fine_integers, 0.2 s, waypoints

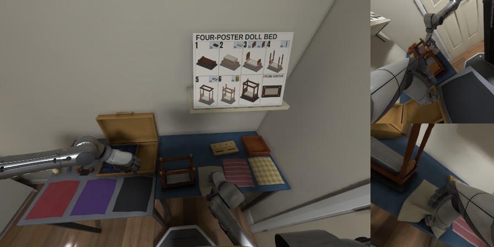R 382 -181 20, 0 3 -100, 100 -2 0, 31, tips 15 27 134, 26 74 135, 7 74 135, -11 43 71. L 430 252 167, 0 -1 -100, -3 100 -1, 28, tips 15 -29 134, 25 -73 136, 6 -73 135, -11 -74 131. Base. Head -4 45. Camera 134 -4 785, 70 -5 -71, -7 -100 0
38207,-18130,1953,-22253,-21864,-293,3073,1474,2722,13395,2557,7414,13512,684,7417,13529,-1089,4346,7114,42979,25206,16718,525,-31396,94,2821,1494,-2870,13435,2502,-7305,13581,622,-7317,13548,-1101,-7373,13150,0,0,0,-687,7848

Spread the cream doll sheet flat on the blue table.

38491,-18060,1805,-22225,-21815,-274,3067,1508,2700,13400,2569,7452,13505,662,7456,13544,-1091,4393,7093,43004,25204,16713,525,-31394,85,2817,1532,-2901,13415,2526,-7353,13513,619,-7321,13545,-1097,-7411,13150,-12,-2,3,-687,7843
